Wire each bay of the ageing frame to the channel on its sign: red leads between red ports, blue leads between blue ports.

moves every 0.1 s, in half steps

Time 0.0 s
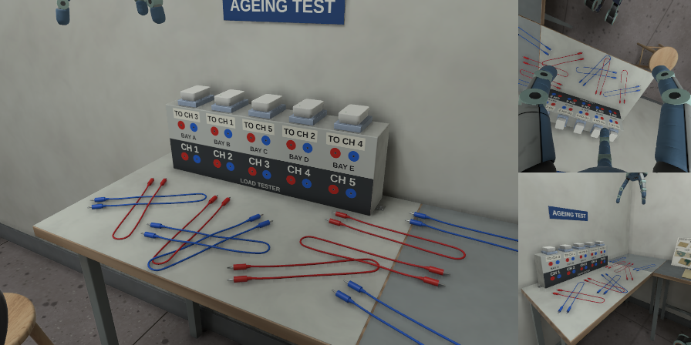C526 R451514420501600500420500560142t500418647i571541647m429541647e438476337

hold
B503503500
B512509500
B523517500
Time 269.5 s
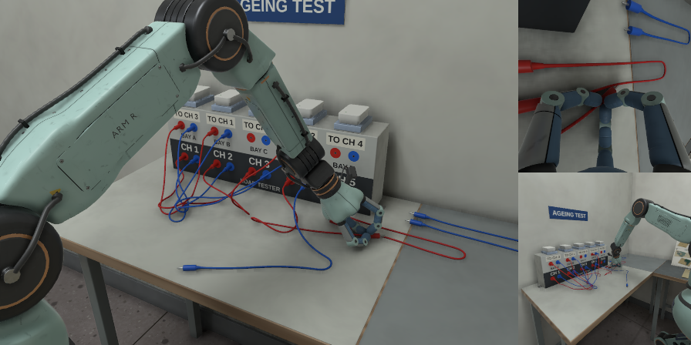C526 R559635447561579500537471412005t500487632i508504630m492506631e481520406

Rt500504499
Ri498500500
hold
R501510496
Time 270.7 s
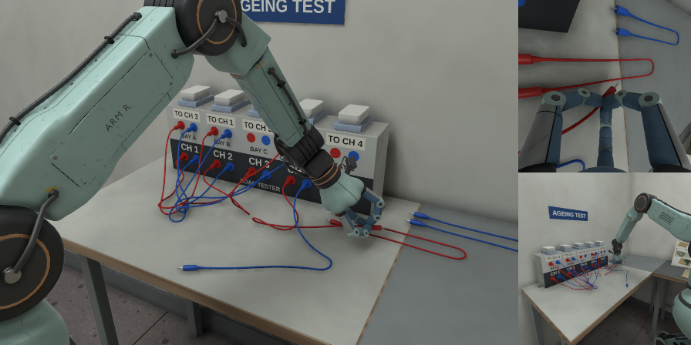C526 R557626445561579500539469413001t500489632i505502629m493506631e478512402

R451406480501462506500i496498497m506494495
R434404489501450506500t500508495i494497496m508493494
R427412504502444504500t500509494i493497495m510492493
R426420524506436499500i492496494m511491492
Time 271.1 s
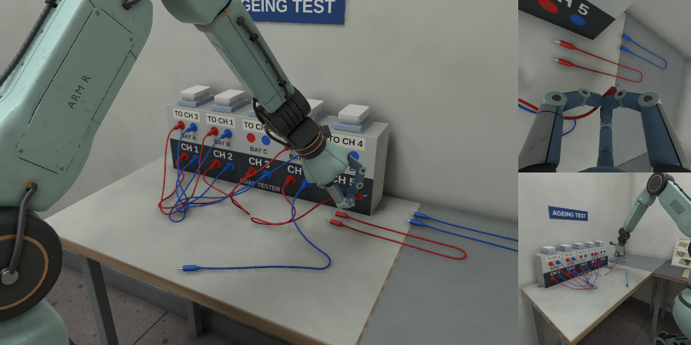C526 R546608443556581517563471428001t500489633i505502630m493507631e467493387

R427426544508428494500t500510493i491496493m511491491
R445450566509428489500t500511493i490495493m512490490
R468472583511434486500t500512492i489495492m512490489
R496498583509454489500i489495491m513489489
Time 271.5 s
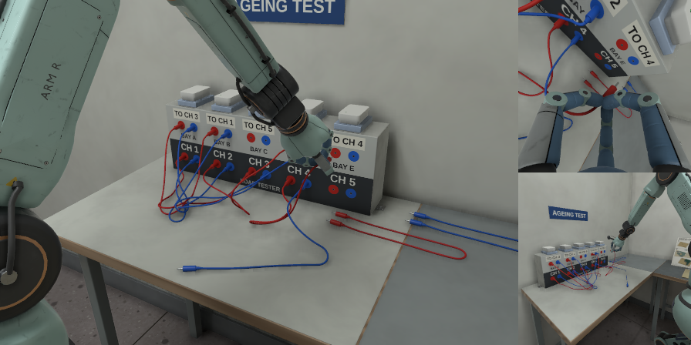C526 R533594455544576548589469467001t500490633i505502630m494507632e461487381

R518514572506476492500t500513491i488494490m514488488
R524518556503490497500
R521514541501496498500
R512508520i488495490m511490489
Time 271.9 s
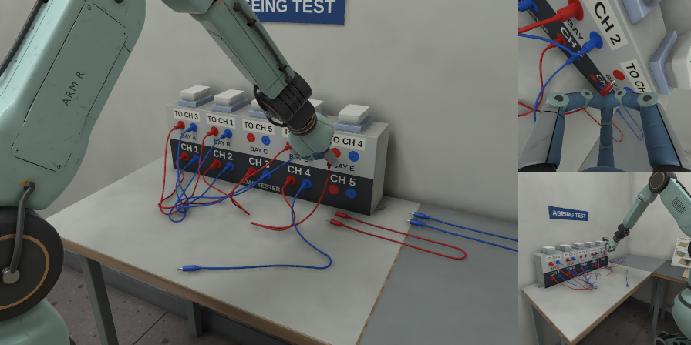C526 R536596469539572557592466481000t500492632i506501631m496506632e466493388

R505502507i486494489m512489488
Rt500511492i485494488
hold
hold
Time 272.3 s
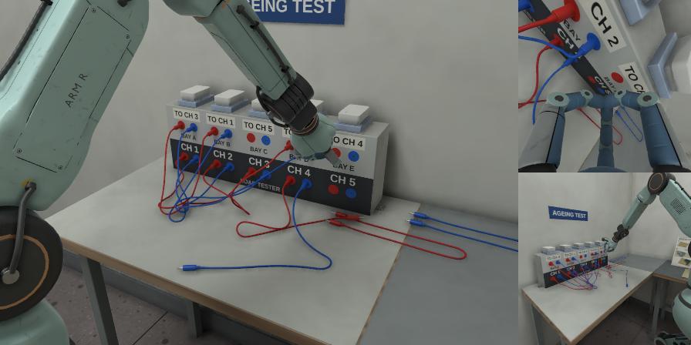C526 R537597471539572557592465481000t500492632i506501631m496506632e467493388

hold
Rt500510493i487495490m511490489
Rt500505497i492498495m505493495
Rt500500499i498502499m499496498
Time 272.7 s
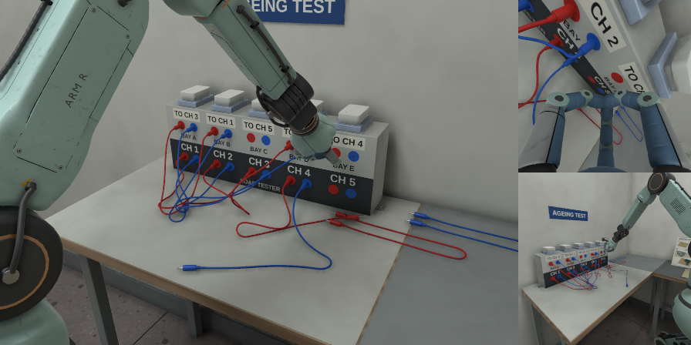C526 R537597471539572558592465481000t500492632i506501631m496506632e467493388

Ri499503500m498497499
Rt500500499i499502499
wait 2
Rt500498500i501502501m498500500
Rt500493500i507505501m493503500
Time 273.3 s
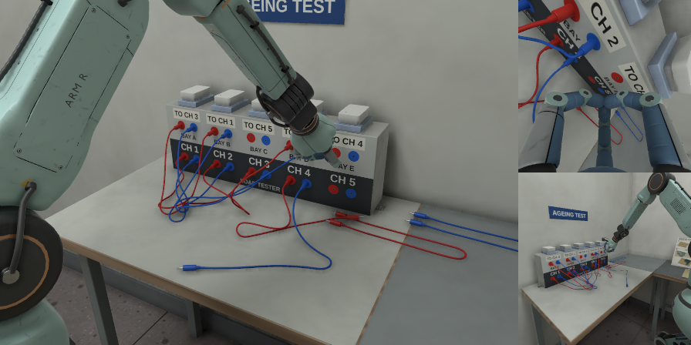C526 R537597471539572557592465481001t500490632i507504631m493504632e467493388

Rt500490501i510507502m490506501
hold
hold
Rt500499500i502501500
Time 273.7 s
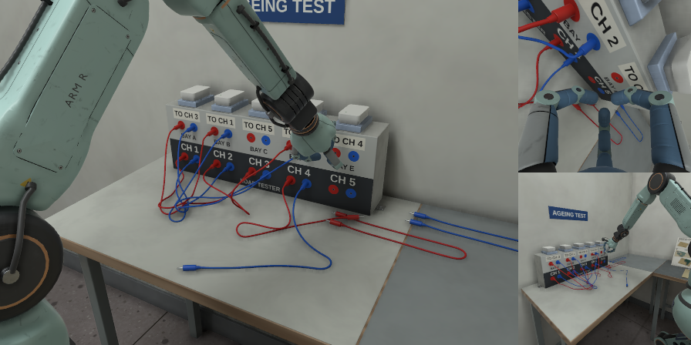C526 R537597471539572557592465481022t500481633i516510633m483509633e467493388

hold
Rm501500500
Rt500501500i500499500
R500502497500498500500t500498500i502500500m499501500
R496506476498484499500
R495512452497466497500
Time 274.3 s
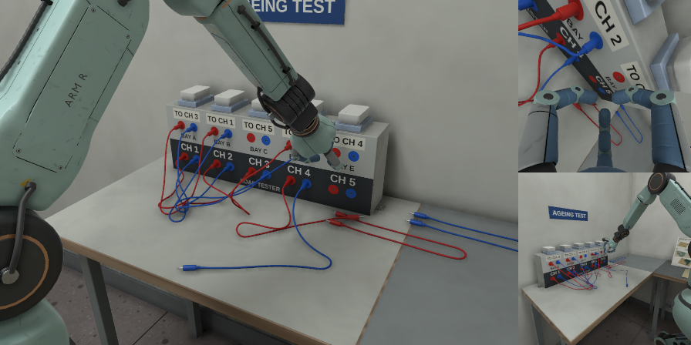C526 R536597469536572559593465486024t500479633i517510633m483510633e467493387

R497518435497450497500
R496526432497438500500
R503536443495430503500
R509546458495424503500
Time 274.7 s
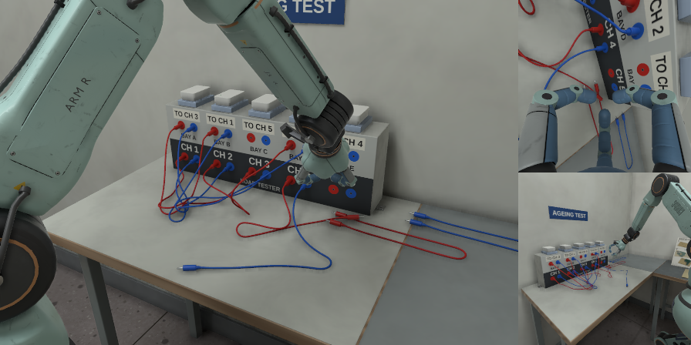C526 R535602456508574567589464528026t500479633i518510633m482511633e476495382

R516556477495422503500
R524562494495424503500
R526566509492430501500
R526568519493438496500
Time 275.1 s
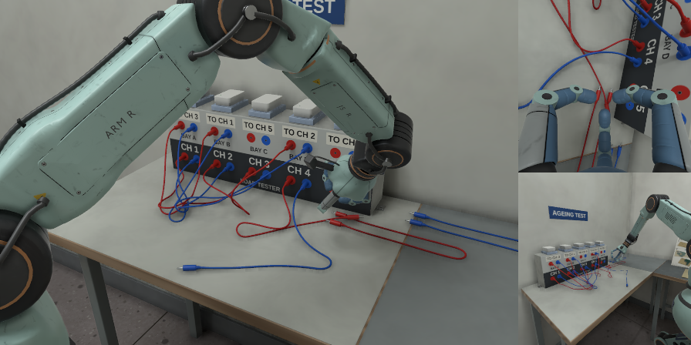C526 R539615453471577557561469573026t500479633i518510633m482511633e494515386

R522562523495456496500
R519552524498476496500
R510530516500490497500
hold
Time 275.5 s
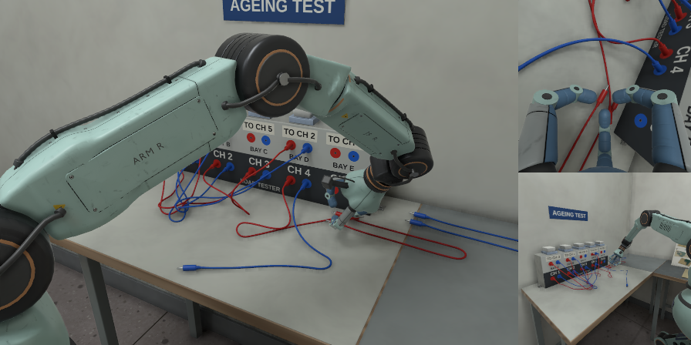C526 R542626457461579547542470586026t500479633i518510633m482511633e501532392

hold
hold
R502500501
hold
hold
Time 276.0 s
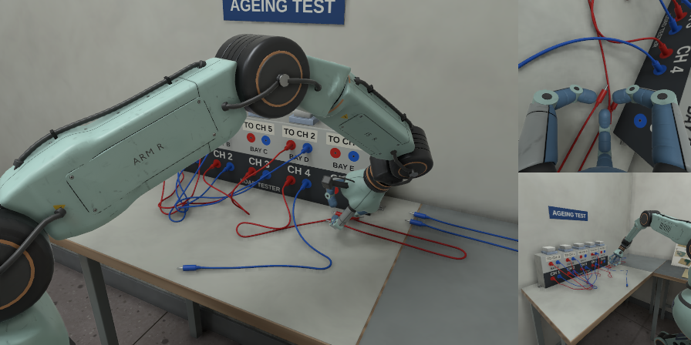C526 R542626457461579548542469585026t500479633i518510633m482511633e501532392

hold
R506514508t500503499i497499499m503498499
R511526515500502500500t500506497i492496496m508496496
R514532517500504500500t500503499i496498498m504498498
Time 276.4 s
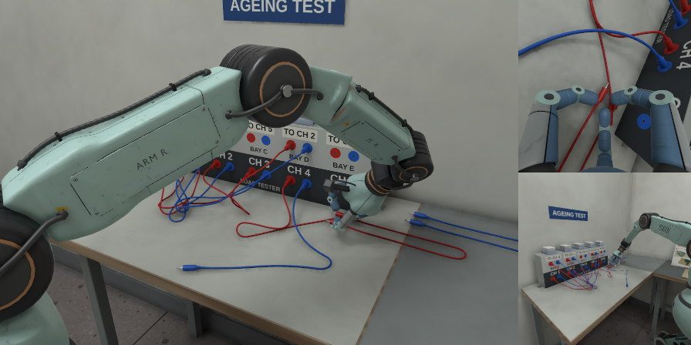C526 R544630459461579548543470585017t500482631i514508631m486508631e502536393

R514532517t500506497i492495495m508496495
R508530512501502498500t500499502i503501502m497501502
R502528504t500498502
R500518500500502500500
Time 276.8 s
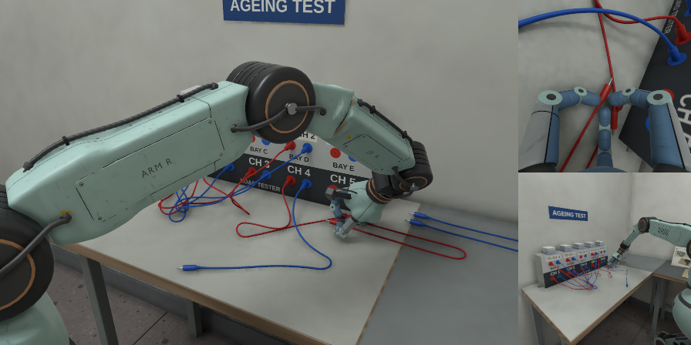C526 R545635461462579549544469584015t500485631i515508632m487508631e504542394

R501514498m497502502
Rt500495502m496501502
R500514500t500503502i496498500m501498502
Rm502498502
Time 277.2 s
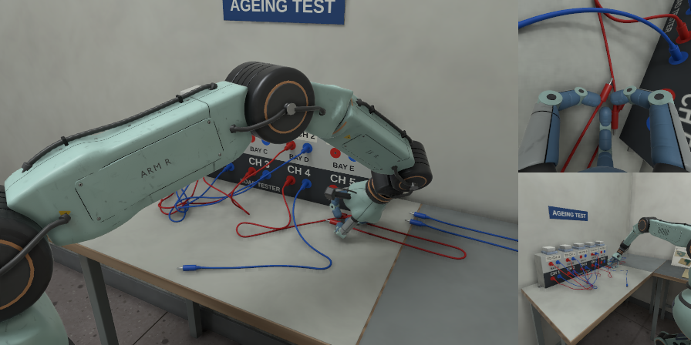C526 R545635461463579548545470584014t500486632i514508632m488509632e503542394

Ri496498500
Rt500504501i496498500m503496500
Rt500504501i496498501m503495500
Rt500504500i496498500m503495500
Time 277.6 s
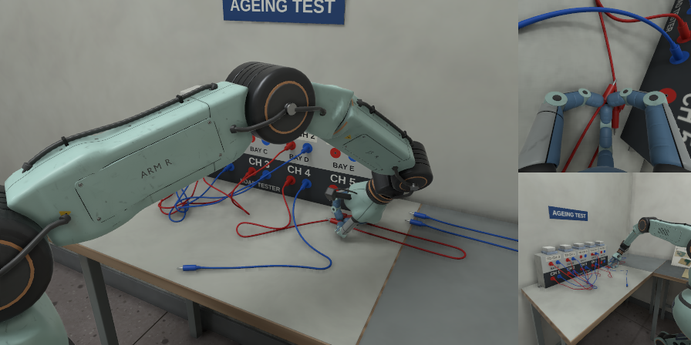C526 R545635461463579548545470584007t500490633i511506633m491508633e504542394

Rt500502499i497498498m502496498
Rt500504498i494496496m504495496
hold
Rt500503498
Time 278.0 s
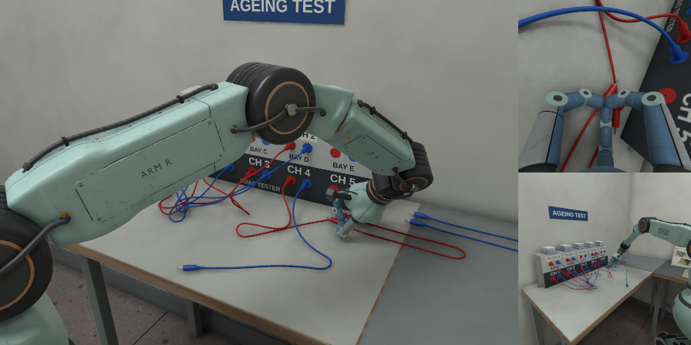C526 R545635461463579548544469584002t500491632i507504630m493507633e504542394

Rt500504498i496498499m504495496
Rt500504498i497498499m505494496
Rt500505497i496498498m506494495
hold
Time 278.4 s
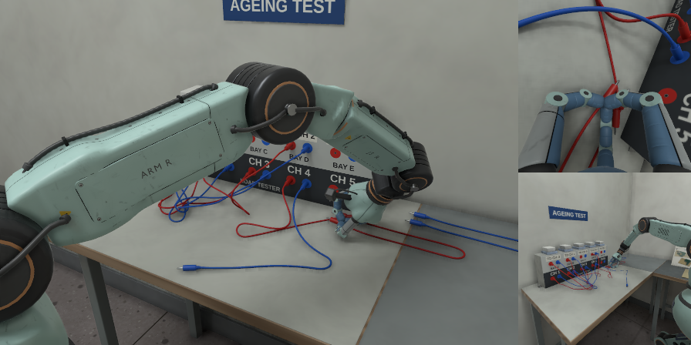C526 R545636461463579548544470584001t500491632i506503630m493507632e504542394

R499508502t500506497i495497497m507493494
R499506502
R499504502t500507496i493496496m508492493
R499502502t500508495i492496495m509492492
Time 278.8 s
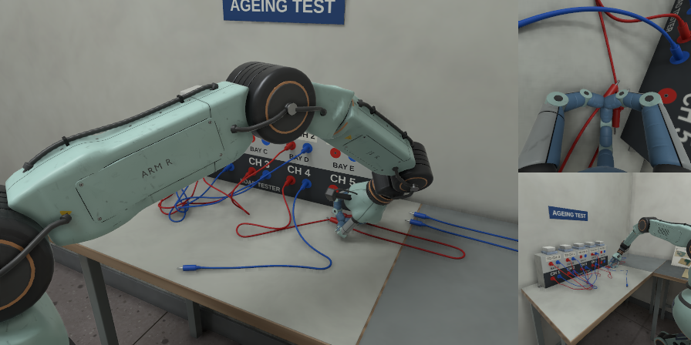C526 R545635461462579548544470584001t500491632i506503630m493507633e504542394

R500498500i492495494m510491491
R498490499t500509494i491495493m511491490
R497478495500496500500t500510493m512490489
R496468486500490500500t500509494i491495494m511491490
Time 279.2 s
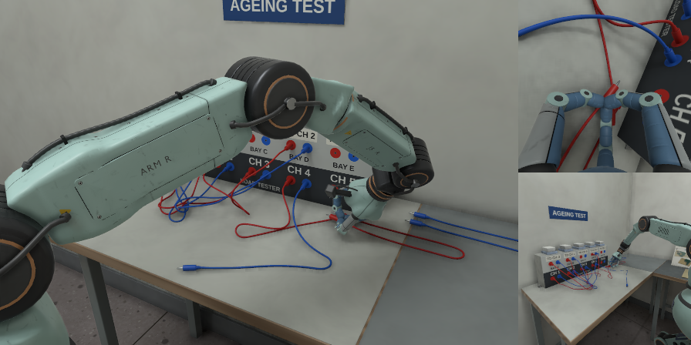C526 R545632460461579548542469585001t500491632i506503630m493507633e503540394

R491478470500478500500
R489492454500468500500
R489500447500464500500
R489500447500464500500
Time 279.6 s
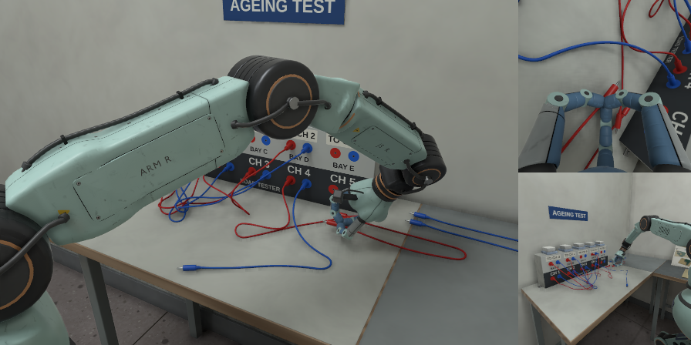C526 R542630450452579538521469593000t500491633i506503631m493507633e504539391

R491500445500464500500t500510493i490495492m512491489
R493500445500464500500
R495502446499464502500t500509494i491495493m511491490
R496502445499464502500
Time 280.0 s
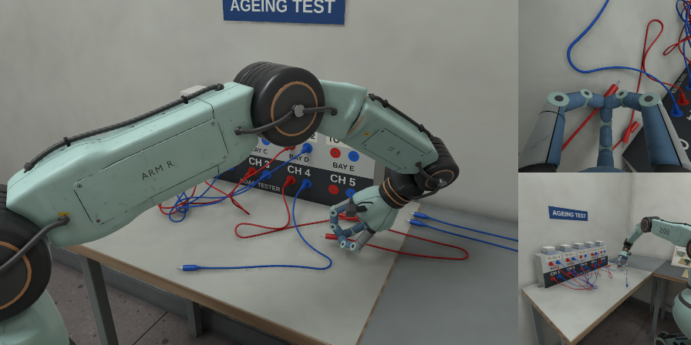C526 R540630437443579523496469595000t500492633i506503631m493507633e506541389

R497500443500462500500t500510493m512490489
R500500443500464500500
R502500444500464500500
R503500443500462500500t500509494m511491490
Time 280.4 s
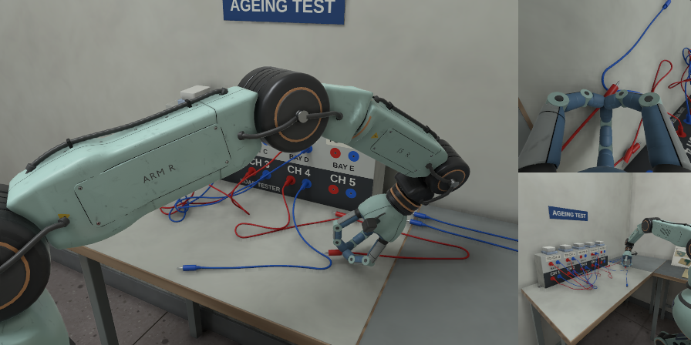C526 R541630424439579507470468590000t500492633i506503631m493507633e507542388

R506500443498464499500t500510493i490494492m513490489
R507502441497464500500t500509494i491495493m511491490
R507502441499464502500t500510492i490494491m513490488
R510500441500462500500t500510493i491495492m512491489
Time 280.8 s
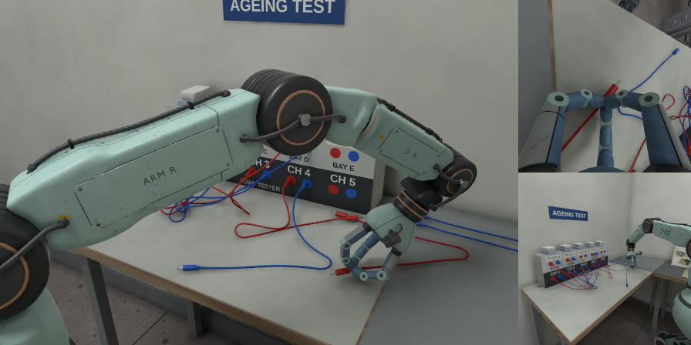C526 R542631411439579490447469579000t500492633i506503631m493507633e508543386

R513498441500462500500i491495493m511491490
R512502445498466499500i489494491m513490488
R509512461498476499500i491494492m512490489
R504520480500488500500i490494492
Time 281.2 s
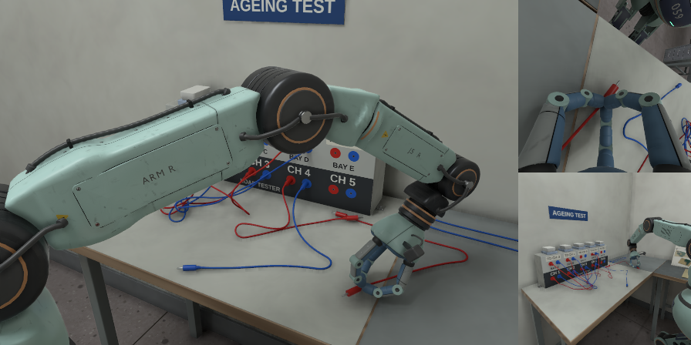C526 R544632400443579477431469566000t500492633i506503631m493507633e509542385

R502520494500496500500i491495493
R501514498t500509494m511491490
Rt500505496i495497496m507493493
Rt500496499i504502500m498498497
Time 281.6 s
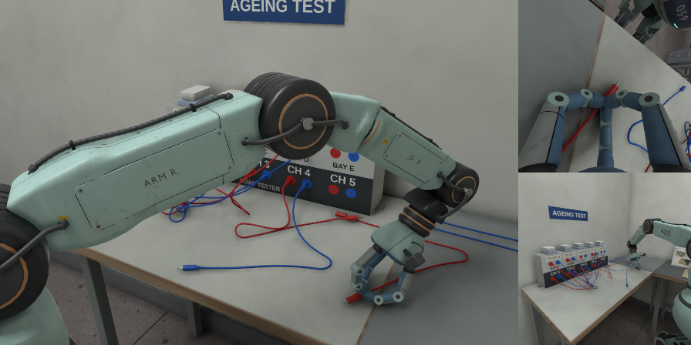C526 R545634400443579477431469565000t500492633i506503631m493507633e509544385

Rt500491500i510506502m492502499
Rt500490500i510506502m490503499
Rm492504501
Rt500497500m496502501
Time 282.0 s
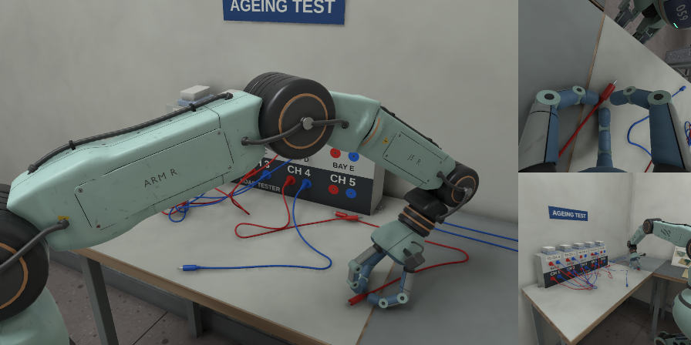C526 R544634400443579477431469565020t500481633i515509632m484509632e509544385

hold
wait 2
R500476500500506497500t500498500i502501500m498501500
R500450500502514494500
R501438506507536485500i502501500
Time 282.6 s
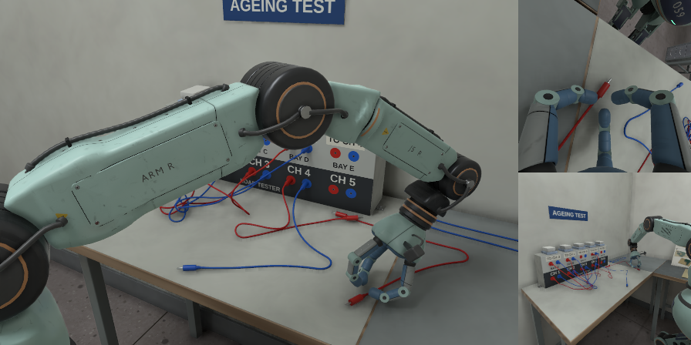C526 R545631400444580479432470567023t500480633i517509633m483510633e508538384

R501442511512558479500
R502448517512574476500
R502458523511580478500
R503468528510580482500
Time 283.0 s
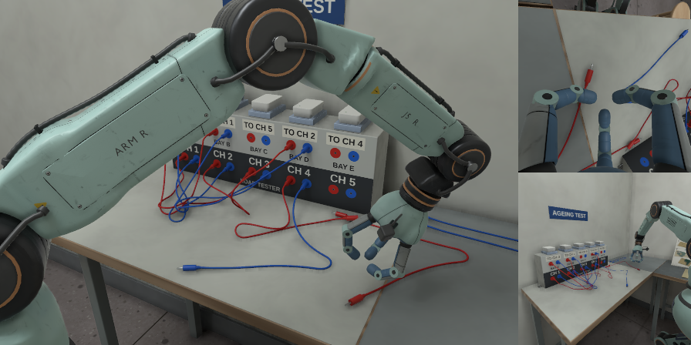C526 R545618405457589513470472591025t500479633i518510633m482510633e501517376

R503472531510582488500
R502478533509582492500
R501484537508584494500
R501490540507580495500
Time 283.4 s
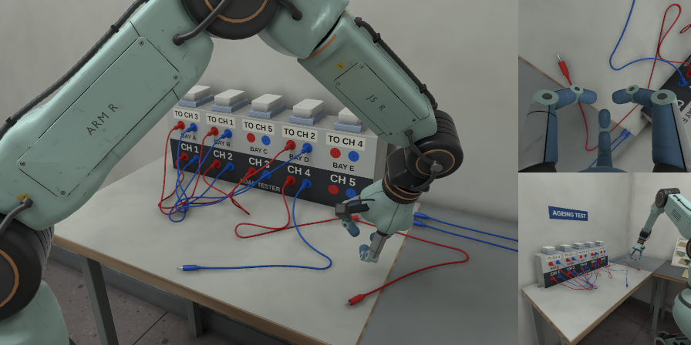C526 R546614413481590539526467591025t500479633i518510633m482510633e492503372

R501494543508582496500
R501500543508582499500
R501504545509584502500
R500508550507582504500
